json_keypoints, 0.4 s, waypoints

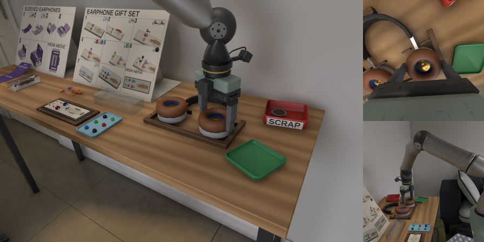R 523 -380 44, 0 0 -100, -37 -93 0, 89. Camera 29 -608 374, 70 48 -53, 53 -84 -6
{"arm": {"points": [523.2, -379.8, 164.2, 543.1, -329.8, 44.0, 503.1, -430.8, 44.4]}}

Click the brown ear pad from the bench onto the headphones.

{"arm": {"points": [522.9, -380.6, 162.0, 541.2, -334.4, 42.1, 505.0, -426.2, 41.9]}}
